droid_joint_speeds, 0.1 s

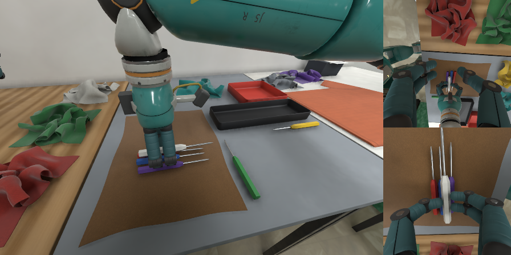R joints 69 26 -63 100 -114 97 81, 386 -3 37, -1 0 -100, -100 -1 1, 12, tips 0 -16 129, 12 13 130, -12 13 130. L joints 100 69 -79 123 -77 84 74, 370 172 210, -1 0 -100, 100 0 -1, 39, tips 0 29 145, 12 -28 146, -12 -28 146. Torso joints 480. Base. Head -12 38. Camera 193 -18 248, 77 -17 -61, -21 -98 0

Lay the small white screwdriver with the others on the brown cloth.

[-0.02, -0.15, -0.09, -0.20, -0.10, -0.10, -0.03, 1.00, 0.000, 0.000, 0.000, 0.000, 0.000, 0.000, 0.000, 0.000, 0.000, 0.00, 0.00, 0.00, 0.00, 0.00, 0.00, 0.00, 0.69, 0.000, 0.000, 0.000, 0.000, 0.000, 0.000, 0.000, 0.000, 0.000, 0.000, 0.000, 0.000, 0.00, 0.00, 0.00]
